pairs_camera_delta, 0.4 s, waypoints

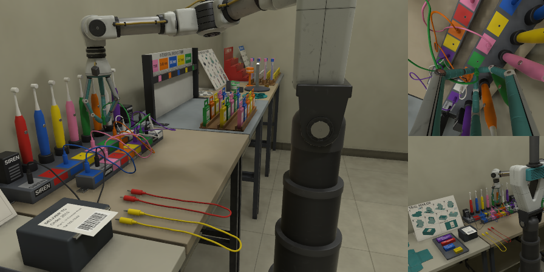R -338 -57 1070, 2 95 31, -95 -8 29, 8, tips 0 -10 198, 10 6 199, -9 4 198. Base. Camera 391, -1 -95 -31

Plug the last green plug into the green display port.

position x=-5 y=+45 z=+6 rotation rx=+0.4 ry=-0.1 rz=+0.4 grip=-8 thumb thumb_x=+0 thumb_y=+4 thumb_z=-1 index index_x=-7 index_y=-5 index_z=-2 middle middle_x=+7 middle_y=-3 middle_z=-2 | base forward=+0 left=+0 turn_left=+0.0
